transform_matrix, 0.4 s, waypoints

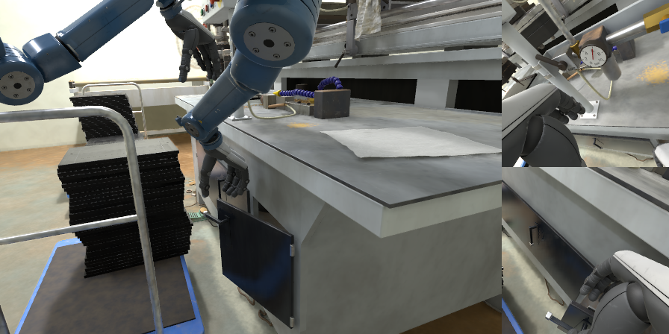R 734 175 613, -8 27 -96, 97 -20 -14, 64, tips 21 24 176, 30 109 178, 6 109 178, -18 111 173, -39 113 155. L 793 257 970, 0 0 -100, -100 0 0, 136, tips 21 15 175, 30 -148 177, 6 -149 178, -18 -150 173, -40 -147 146. Camera 35 -461 978, 78 55 -30, 57 -82 -4
right matrix: 0.226 0.971 -0.079 0.734 0.941 -0.197 0.274 0.175 0.251 -0.136 -0.958 0.613; gripper: 0.064; thumb: 0.021 0.024 0.176; index: 0.030 0.109 0.178; middle: 0.006 0.109 0.178; ring: -0.018 0.111 0.173; little: -0.039 0.113 0.155
left matrix: 0.001 -1.000 -0.002 0.793 -1.000 -0.001 0.000 0.257 0.000 0.002 -1.000 0.970; gripper: 0.136; thumb: 0.021 0.015 0.175; index: 0.030 -0.148 0.177; middle: 0.006 -0.149 0.178; ring: -0.018 -0.150 0.173; little: -0.040 -0.147 0.146

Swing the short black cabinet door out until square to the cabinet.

right matrix: 0.226 0.971 -0.080 0.736 0.941 -0.196 0.275 0.175 0.251 -0.137 -0.958 0.596; thumb: 0.022 0.024 0.176; ring: -0.018 0.110 0.173
left matrix: 0.000 -1.000 -0.002 0.793 -1.000 0.000 0.001 0.257 -0.001 0.002 -1.000 0.970
